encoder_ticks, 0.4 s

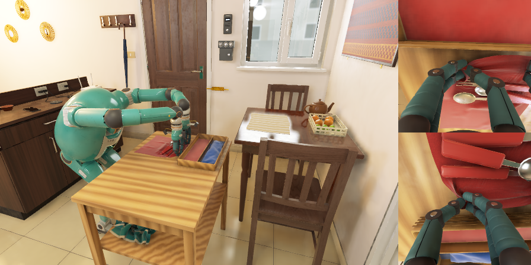R joints 126 45 -87 71 101 -85 -37, 619 -79 778, 0 0 -100, -1 100 0, 0, tips 0 -7 147, 12 5 148, -12 7 148. L joints 121 44 -77 75 -88 89 -33, 614 63 783, 4 0 -100, -1 -100 0, 0, tips 0 8 146, 12 -4 148, -12 -6 146. Torso joints 291. Base. Camera 1073 -1063 1356, -29 87 -39, 95 31 -1
3483,2560,1062,2860,3193,1086,1626,0,0,-7,147,12,5,148,-12,7,148,3429,2547,1177,2899,1045,3060,1675,0,0,8,146,12,-4,148,-12,-6,146,291,0,0,2048

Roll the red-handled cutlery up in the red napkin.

3492,2577,1061,2912,3172,1101,1668,0,0,8,140,12,-6,143,-12,-4,143,3438,2566,1178,2936,1034,3058,1702,0,0,-5,140,12,8,143,-12,3,143,291,0,0,2048
